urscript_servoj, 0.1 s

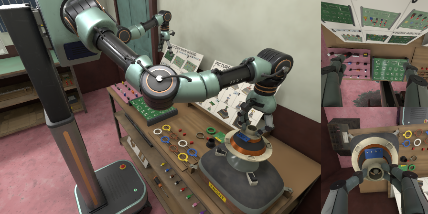R joints 20 59 71 55 -99 -106, 453 -626 327, 0 1 -100, 1 100 1, 29, tips 0 -22 145, 12 22 147, -12 24 146. L joints 53 0 55 0 -108 90, 657 237 338, 0 0 -100, 0 -100 0, 126, tips 0 75 145, 12 -74 147, -12 -74 147. Torso joints 828. Base. Camera -57 -885 760, 41 72 -56, 85 -53 -4
servoj([0.3449, 1.0280, 1.2354, 0.9601, -1.7260, -1.8456]) # right
rq_move(197) # right
set_thumb([0.000, -0.022, 0.145]) # right
set_index([0.012, 0.022, 0.147]) # right
set_middle([-0.012, 0.024, 0.146]) # right
servoj([0.9229, 0.0011, 0.9567, -0.0001, -1.8787, 1.5699]) # left
rq_move(0) # left
set_thumb([0.000, 0.075, 0.145]) # left
set_index([0.012, -0.074, 0.147]) # left
set_middle([-0.012, -0.074, 0.147]) # left
set_torso([0.828])
set_base([0.000, 0.000, 0.0000])

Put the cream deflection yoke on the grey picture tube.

servoj([0.3470, 1.0247, 1.2336, 0.9568, -1.7268, -1.8421]) # right
rq_move(227) # right
set_thumb([0.000, -0.004, 0.138]) # right
set_index([0.012, 0.007, 0.141]) # right
set_middle([-0.012, 0.008, 0.141]) # right
servoj([0.9222, 0.0016, 0.9578, 0.0005, -1.8789, 1.5696]) # left
set_base([0.000, 0.000, 0.0003])
